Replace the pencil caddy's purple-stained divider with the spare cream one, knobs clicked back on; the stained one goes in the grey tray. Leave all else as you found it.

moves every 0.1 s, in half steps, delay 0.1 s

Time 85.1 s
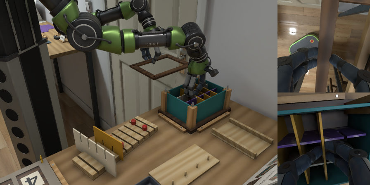C529 R551619458488599490421484440000t500491644i512507647m488507646e458551440 L513605516500600500560500420017t500518645i512484646m488484646e418566540

R497460498t500514493m500489495
R496442499
R497426500
R497420500
R498414499
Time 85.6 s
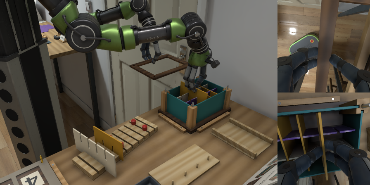C529 R551609458488599490421485440000t500491644i512507646m488507646e458551440 L513605516500600500560500420017t500518645i512484646m488484646e418566540

R498412499
R491402495
R477388487502498501500
R447402467499496502500
R410446443499492502500
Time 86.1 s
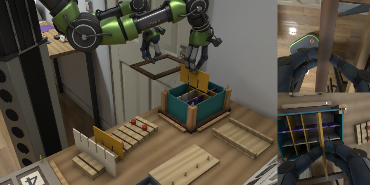C529 R548587457488599491422485440000t500491644i512507646m488507646e458551440 L513605516500600500560500420017t500518645i512484646m488484646e418566540

R377494423499490502500
R360522413502488501500
R356532409502488501500
R356534409500490503500
R357536410499490502500
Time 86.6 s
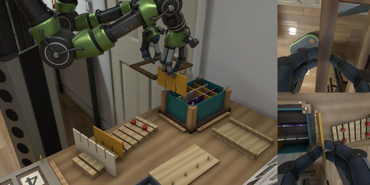C529 R524588441489599490426485434000t500491644i512507646m488507646e440561434 L513605516500600500560500420017t500518645i512484646m488484646e418566540

R357536410499488502500
R357536410499488502500
R356536412499488502500
R369552422499490502500
R393580435499492502500
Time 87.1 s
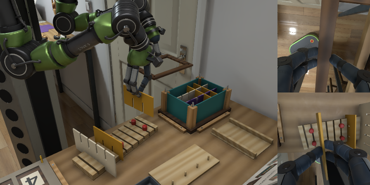C529 R493596421490599489432485428000t500491644i512507646m488507646e407568432 L513605516500600500560500420017t500518645i512484646m488484646e418566540

R427602457499494502500
R460608477
R483586492
R494552498
hold
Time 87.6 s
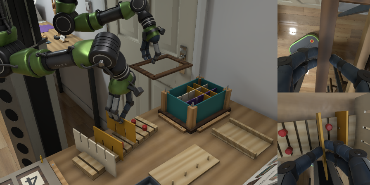C529 R484615415490599488434484426000t500491644i512507646m488507646e396568435 L513605516500600500560500420017t500518645i512484646m488484646e418566540

hold
hold
hold
hold
R499498502
R500498503
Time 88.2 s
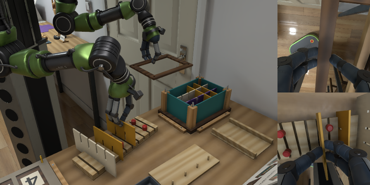C529 R484616415490599488434484426000t500491644i512507646m488507646e396568435 L513605516500600500560500420017t500518645i512484646m488484646e418566540

hold
hold
hold
R496500502501502498500
R496502502502502497500
R496510502
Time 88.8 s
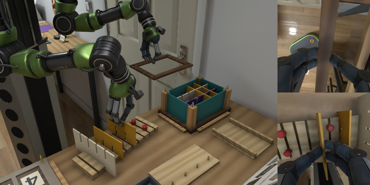C529 R484616416490599488434484427000t500491644i512507646m488507646e396568435 L513605516500600500560500420017t500518645i512484646m488484646e418566540

R497518500
R497526500
R497528500t500513494m500488494
R497522500
hold
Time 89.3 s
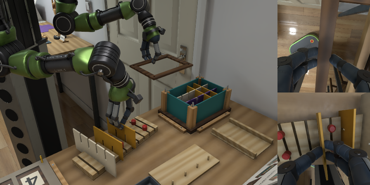C529 R484620416491599489433486427000t500491644i512507646m488507646e395567435 L513605516500600500560500420017t500518645i512484646m488484646e418566540

hold
hold
hold
Rt500507497i500493497m500494497
R498500499t500501500i500499500m500499500
Rt500498500i500502500m500501500
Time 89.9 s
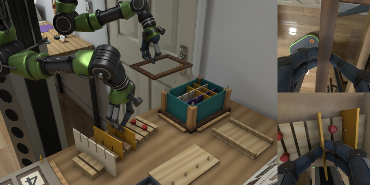C529 R484621416491599489433486427000t500491645i512507647m488507646e395567435 L513605516500600500560500420017t500518645i512484646m488484646e418566540

Rt500497500i500503500m500502500
R497500500500490500500
R496500499500478500500
R496500499500470500500i500502500m500502500
R496500499500468500500i500502500
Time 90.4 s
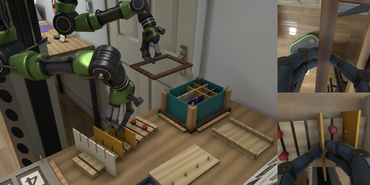C529 R483621415492599488440486421005t500488645i512510647m488510646e395567435 L513605516500600500560500420017t500518645i512484646m488484646e418566540

R497498500500476500500m500502500
R497496500t500497501i500503500m500503500
R497484500
R499468502
R505438506500502500500
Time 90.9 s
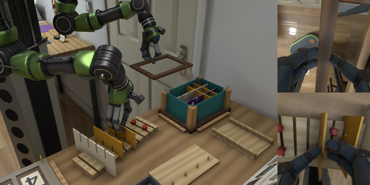C529 R483619415493599488449486415011t500485646i512513647m488513646e396568435 L513605516500600500560500420017t500518645i512484646m488484646e418566540

R517418513500504500500m500501500
R555428537500508500500
R592456561500514500500
R622482581499518502500 Lt500480492i500520492m500518492
R634494588500520500500
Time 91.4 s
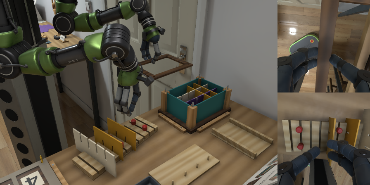C529 R493608422492599488445486418011t500485646i512514647m488514646e403568432 L513605516500600500560500420017t500518645i512484646m488484646e418566540

R636496592500520500500
R636496592501520498500
R634496591501520498500
R634496591501520498500
R634496591501520498500
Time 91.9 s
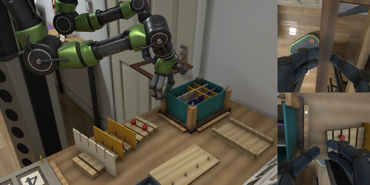C529 R525608442489599489433484428012t500485646i512514647m488514646e433563433 L513605516500600500560500420017t500518645i512484646m488484645e418566540

R634498591501520498500
R636498589501520498500
R631500586500520497500
R609510571500516497500 Lt500478491i500518492
R578522553500512497500
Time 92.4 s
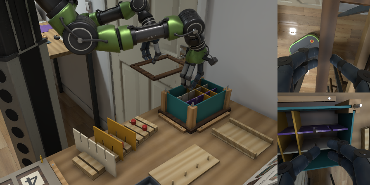C529 R552608461487599490423484438012t500485646i512514647m488514646e460549441 L513605516500600500560500420017t500518645i512484646m488484645e418566540

R542522527
hold
hold
hold
R497500498
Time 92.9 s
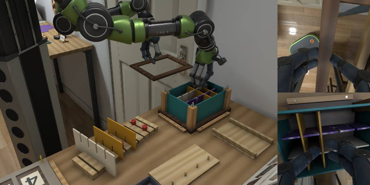C529 R558611465488599491421484440012t500485646i512514647m488514646e466544443 L513605516500600500560500420017t500519645i512485646m488484645e418566540

hold
R498506499
R500516497
R498526496
R498528496
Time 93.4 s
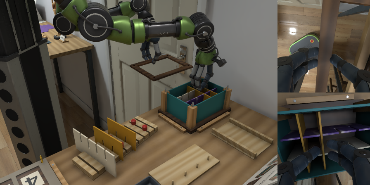C529 R558613464488599491421485440012t500485646i512514647m488514646e467544443 L513605516500600500560500420017t500519645i512485646m488484645e418566540

R497526498
R498524499
R497520500t500505500i500495500m500496500
R497514500
Rt500506500i500495500m500496500
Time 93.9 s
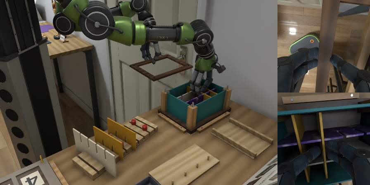C529 R558618464488599491421485440006t500488646i512511647m488512646e468543444 L513605516500600500560500420017t500519645i512485646m488484645e418566540

Rt500506500i500495500m500496500
Rt500505500i500495500m500496500
Rt500500499i500499499m500495500
Rt500506496i500494497m500496498
Rt500513493i500490495m500492496
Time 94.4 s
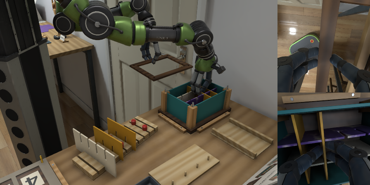C529 R558619464488599491421485440001t500490646i512509647m488508647e468543444 L513605516500600500560500420017t500519645i512485646m488484645e418566540

Rt500518491i500487494m500490494
hold
Rm500489495
R495496496t500515493
hold
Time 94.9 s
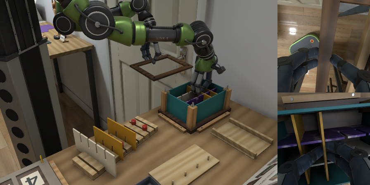C529 R558619464488599491421485440000t500493645i512508647m488509646e468543444 L513605516500600500560500420017t500519645i512485646m488484645e418566540

hold
hold
R497486500
R497472500
R497450500 Lt500477490m500516493
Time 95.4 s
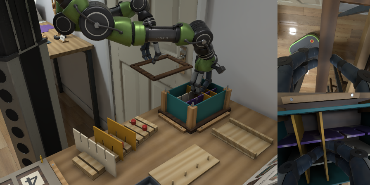C529 R558617464488599491421485440000t500493645i512508647m488509646e467543443 L513605516500600500560500420017t500519645i512485646m488484645e418566540

R497434498
R497422498
R497416498
R496412499
R497408500
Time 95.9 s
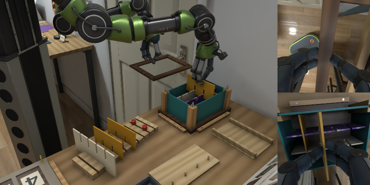C529 R558604464488599491421485440000t500493645i512508647m488509646e465545443 L513605516500600500560500420017t500518645i512484646m488484645e418566540

R496388499
R489374494
R457394474499498502500
R417438451499494502500
R384496434500490503500
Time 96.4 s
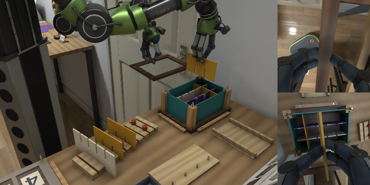C529 R553581461489599490422485439000t500493645i512508647m488509646e463547442 L513605516500600500560500420017t500518645i512484646m488484645e418566540

R369536424502488501500
R364562421500488503500
R363570422499490502500
R365572423499490502500
R365572423499488502500
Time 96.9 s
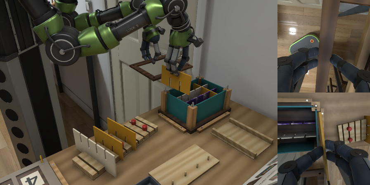C529 R526591445489599490427485433000t500493645i512508647m488509646e438562434 L513605516500600500560500420017t500518645i512484646m488484645e418566540

R366572425499488502500
R366572425500488500500
R371570426500490500500
R380570433500490500500
R414570451
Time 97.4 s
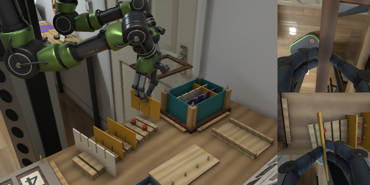C529 R502605431490599489432486428000t500493645i512508647m488509646e414567431 L513605516500600500560500420017t500518645i512484646m488484645e418566540

R450568474499496502500
R482548491
R496526499
hold
hold
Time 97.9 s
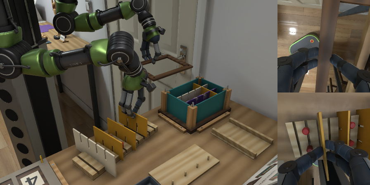C529 R494616426490599489434485426000t500493645i512508647m488509646e403568432 L513605516500600500560500420017t500518645i512484646m488484645e418566540

Rt500514494i500487494m500488495
hold
R497498500501502498500
R499500502502502497500
R499504502502504497500
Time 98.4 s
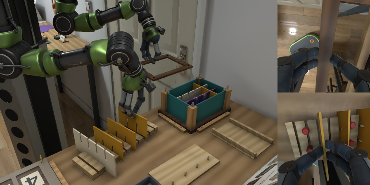C529 R493616426490599489434485427000t500493645i512508647m488509646e402568432 L513605516500600500560500420017t500518645i512484646m488484645e418566540

R499506502502502497500
R497510500
R497514500
R497518500
R497522500
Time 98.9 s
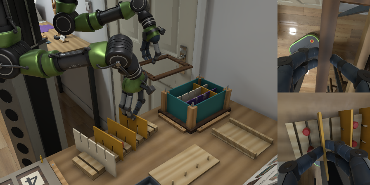C529 R494618426492599490433487427000t500493645i512508647m488509646e401568433 L513605516500600500560500420017t500518645i512484646m488484645e418566540

R497520500
hold
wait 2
R497500500
hold
hold
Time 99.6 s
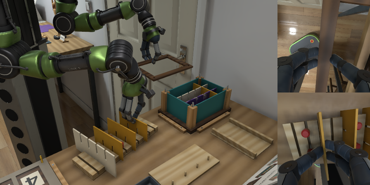C529 R493621426492599490433487427000t500493645i512508647m488509646e401568433 L513605516500600500560500420017t500518645i512484646m488484645e418566540

hold
R499500502
Lt500477489i500518493m500515494
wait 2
R497500500t500510495i500490496m500490496
Rt500504499i500496499m500497499
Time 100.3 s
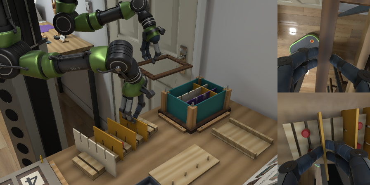C529 R494621426492599490433487427000t500493645i512508647m488509646e401568433 L513605516500600500560500420017t500518645i512484647m488484646e418566540

Rt500499500i500501500m500501500
R497500500500498500500t500498500i500502500m500502500
R498500499500490500500t500497500i500503500m500503500
R497500498500478500500
R497500498500470500500t500498500
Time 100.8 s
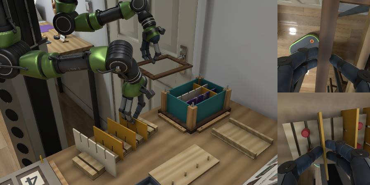C529 R493621426492599490435487425004t500490646i512511647m488511646e401568433 L513605516500600500560500420017t500518645i512484647m488484646e418566540

R496500499500468500500t500498500m500499500
R497498500500476500500m500499500
R497496500t500497500i500502500m500502500
R497484500t500497500
R497468500
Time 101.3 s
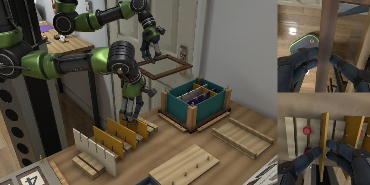C529 R493621426494599489448487415008t500487646i512512647m488512646e403568432 L513605516500600500560500420017t500518645i512484647m488484646e418566540

R499436502
R505412504500502500500
R534408521500506500500
R568424542500510500500
R602458564502516501500
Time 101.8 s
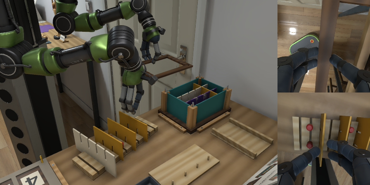C529 R496607428494599489447487416012t500485646i512514647m488514647e409568431 L513605516500600500560500420017t500518645i512484647m488484646e418566540

R621488576502518501500
R632506581500520500500
R635514584501520498500
R635514584501520498500
R633516583502520497500
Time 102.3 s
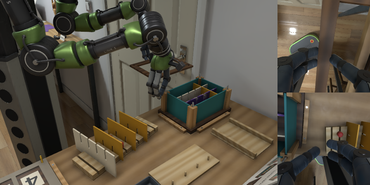C529 R519605442491599490438486423012t500485646i512514647m488514647e428565432 L513605516500600500560500420017t500518645i512484647m488484646e418566540

R633514583501520496500
R633516583501520496500
R635516584500522497500
R632516581501520498500
R615512571500518497500
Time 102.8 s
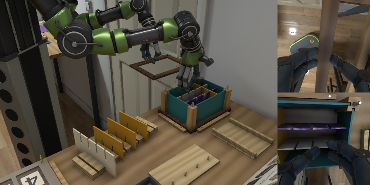C529 R550609461490599491426487434012t500485646i512514647m488514647e460549442 L513605516500600500560500420017t500518645i512484647m488484646e418566540

R591510555501514496500
R556506533
hold
hold
hold
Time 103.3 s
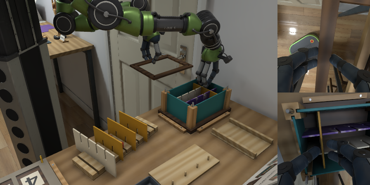C529 R566611470490599492421487440012t500485646i512514647m488514647e474536446 L513605516500600500560500420017t500518645i512484647m488484646e418566540

hold
hold
hold
R498514499
R497528498
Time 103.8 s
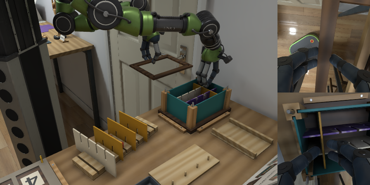C529 R566611470491599492421488440012t500485646i512514647m488514647e474536446 L513605516500600500560500420017t500518645i512484647m488484646e418566540

R497536498
R497536498t500505500i500495500m500496500
R498524499i500494500m500495500
R498514499t500506500i500494500m500495500
Rt500506500i500493499m500495500
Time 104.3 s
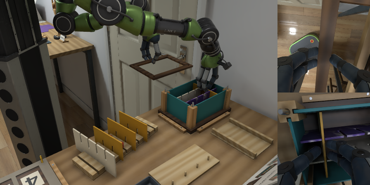C529 R566618470490599492421488440006t500488646i512511647m488512647e477533447 L513605516500600500560500420017t500518645i512484647m488484646e418566540

R496500499t500505500i500498499m500495500
Rt500502499i500497499m500499500
Rt500507496i500493497m500495497
Rt500513493i500488495m500490495
Rt500516491i500485493m500487493
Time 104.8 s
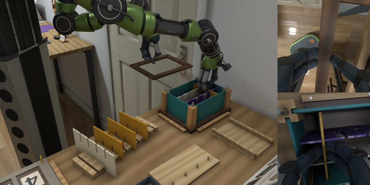C529 R566619470491599492421488440001t500491646i512509647m488509647e477532447 L513605516500600500560500420017t500518645i512484647m488484646e418566540

Rt500515492m500488494
hold
R494494498m500488495
Li500519492
hold
hold
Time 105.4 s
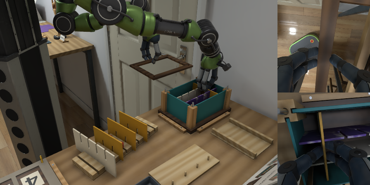C529 R566618470491599492421488440000t500492645i512508647m488508646e476533447 L513605516500600500560500420017t500518645i512484647m488484646e418566540

hold
R497486498
R497472498
R497452498
R496438499
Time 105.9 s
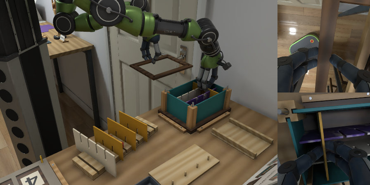C529 R566616470491599492421488440000t500492645i512508647m488508646e474535446 L513605516500600500560500420017t500518645i512484647m488484646e418566540

R496426499
R496422499
R497418500
R497416498
R492400497
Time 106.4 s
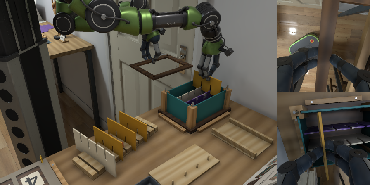C529 R566601470491599493421488440000t500492645i512508647m488508646e472538446 L513605516500600500560500420017t500518645i512484647m488484646e418566540

R485390491
R448412473502496501500
R408452452500492503500
R373496435500490503500
R359520427499488502500
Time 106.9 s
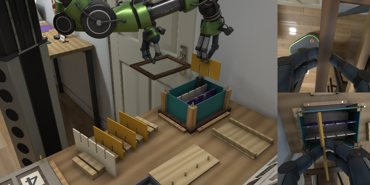C529 R557585465491599493422489438000t500493645i512508647m488508646e462548442 L513605516500600500560500420017t500518645i512484647m488484646e418566540

R355532426499488502500
R357538427499488502500
R358538426499488502500
R358538426500488503500
R358538426500488503500
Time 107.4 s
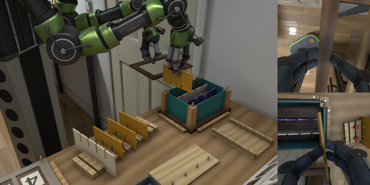C529 R531590452492599492427489432000t500493645i512508647m488508646e441561436 L513605516500600500560500420017t500518645i512484647m488484646e418566540

R362544429499488502500
R384570444499490502500
R415598460499492502500
R451608478
R477598490
